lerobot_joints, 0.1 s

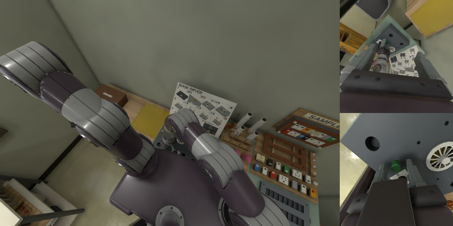R joints -61 73 12 83 -1 12 -1, 255 170 79, 0 0 -100, 89 -45 0, 48. L joints 85 18 23 113 22 49 -158, 144 436 352, 25 -37 -90, 82 57 -1, 94. Torso joints 889. Base. Camera 2 35 970, 47 24 -85, 45 -89 0
{"right_j1.pos": -61.4, "right_j2.pos": 72.6, "right_j3.pos": 12.1, "right_j4.pos": 82.7, "right_j5.pos": -0.7, "right_j6.pos": 12.4, "right_j7.pos": -1.1, "right_grip.pos": 52, "left_j1.pos": 85.1, "left_j2.pos": 17.8, "left_j3.pos": 22.7, "left_j4.pos": 113.5, "left_j5.pos": 21.8, "left_j6.pos": 49.2, "left_j7.pos": -157.8, "left_grip.pos": 100, "t1.pos": 889.1, "forward.pos": 0.0, "left.pos": 0.0, "turn_left.pos": 0.0}

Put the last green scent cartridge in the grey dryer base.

{"right_j1.pos": -60.0, "right_j2.pos": 66.7, "right_j3.pos": 14.2, "right_j4.pos": 89.1, "right_j5.pos": 1.5, "right_j6.pos": 9.6, "right_j7.pos": -3.7, "right_grip.pos": 52, "left_j1.pos": 85.1, "left_j2.pos": 17.7, "left_j3.pos": 22.7, "left_j4.pos": 113.6, "left_j5.pos": 21.8, "left_j6.pos": 49.1, "left_j7.pos": -157.8, "left_grip.pos": 100, "t1.pos": 889.1, "forward.pos": 0.0, "left.pos": 0.0, "turn_left.pos": 0.0}
